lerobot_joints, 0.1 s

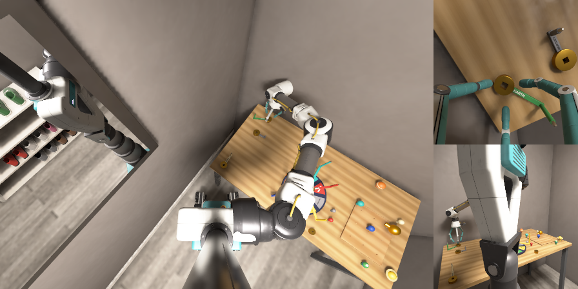R joints 83 35 -114 60 99 -63 -62, 683 -362 810, 0 0 -100, 7 100 0, 57, tips 0 -35 199, 30 18 199, -30 17 200. Torso joints 427. Base. Camera 40 -8 1927, 36 1 -93, 1 -100 0
{"j1.pos": 83.4, "j2.pos": 35.1, "j3.pos": -114.2, "j4.pos": 60.3, "j5.pos": 99.4, "j6.pos": -62.8, "j7.pos": -61.7, "grip.pos": 33, "thumb_x.pos": 0.0, "thumb_y.pos": -34.8, "thumb_z.pos": 199.3, "index_x.pos": 30.0, "index_y.pos": 17.5, "index_z.pos": 199.1, "middle_x.pos": -30.4, "middle_y.pos": 17.4, "middle_z.pos": 199.6, "t1.pos": 427.5, "forward.pos": 0.0, "left.pos": 0.0, "turn_left.pos": 0.0}

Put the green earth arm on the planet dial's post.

{"j1.pos": 79.5, "j2.pos": 33.1, "j3.pos": -113.1, "j4.pos": 55.4, "j5.pos": 99.2, "j6.pos": -60.8, "j7.pos": -64.0, "grip.pos": 31, "thumb_x.pos": 0.0, "thumb_y.pos": -32.8, "thumb_z.pos": 199.3, "index_x.pos": 28.0, "index_y.pos": 16.5, "index_z.pos": 199.1, "middle_x.pos": -27.4, "middle_y.pos": 16.4, "middle_z.pos": 199.6, "t1.pos": 427.4, "forward.pos": -0.2, "left.pos": 0.0, "turn_left.pos": 0.0}
